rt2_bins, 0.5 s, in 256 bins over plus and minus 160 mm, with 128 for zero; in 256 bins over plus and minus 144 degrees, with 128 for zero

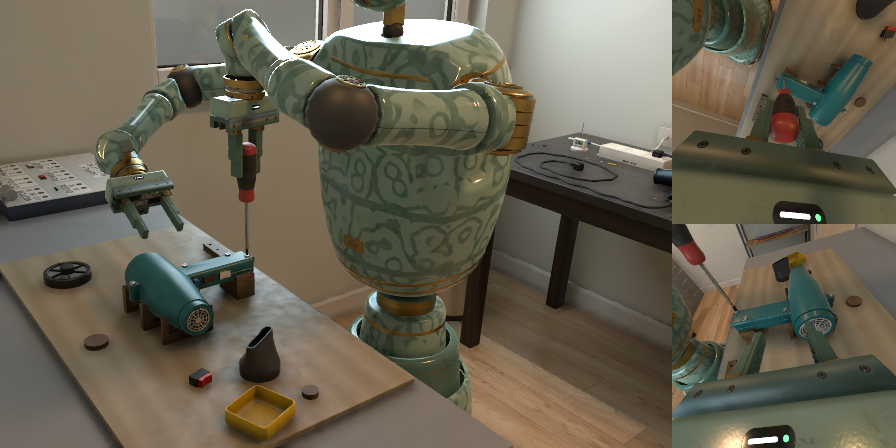R 472 -157 120, 0 91 -42, 100 1 1, 56. L 366 -41 244, 1 0 -100, 98 20 1, 29. Base. Camera 926 902 586, -58 -72 -37, -79 61 4

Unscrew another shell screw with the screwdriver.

0 128 128 128 128 128 128 126 129 128 128 128 128 185 252 128 128 128
